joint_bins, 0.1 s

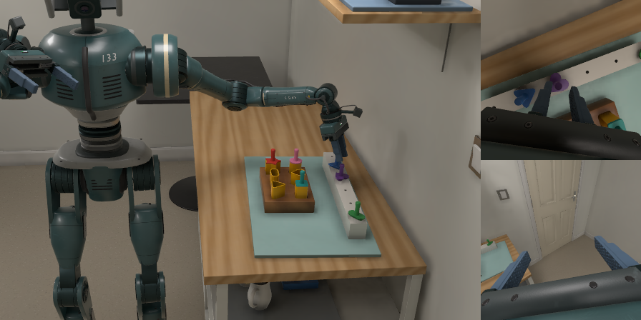R joints 67 25 -28 126 -119 83 12, 446 -26 1347, 61 72 -32, 79 -57 23, 110. L joints -47 38 81 79 -123 81 -11, 40 766 949, 21 27 -94, 80 -60 0, 30. Torso joints 486. Base. Camera 1718 244 1797, -89 10 -45, 10 99 2

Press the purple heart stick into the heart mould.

128 128 128 128 128 128 128 255 128 128 127 127 129 127 125 69 128 128 128 128
